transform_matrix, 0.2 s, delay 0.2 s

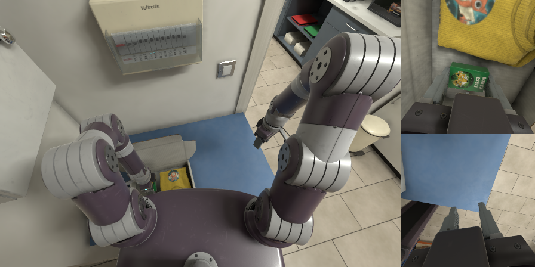R 359 -253 288, 0 0 -100, 60 -80 0, 40. L 250 253 35, 0 0 -100, -97 -26 0, 67. Base. Head 0 58. Camera 10 0 914, 53 0 -85, 0 -100 0
right matrix: 0.798 0.603 0.001 0.359 0.603 -0.798 -0.001 -0.253 0.000 0.001 -1.000 0.288; gripper: 0.040
left matrix: 0.257 -0.966 0.004 0.250 -0.966 -0.258 -0.003 0.253 0.004 -0.003 -1.000 0.035; gripper: 0.067
base: 0.000 0.000 0.000
head: 0.000 1.012

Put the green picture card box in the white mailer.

right matrix: 0.798 0.603 0.000 0.360 0.603 -0.798 -0.001 -0.252 0.000 0.001 -1.000 0.288
left matrix: 0.258 -0.966 0.004 0.251 -0.966 -0.258 -0.003 0.253 0.004 -0.003 -1.000 0.030; gripper: 0.063
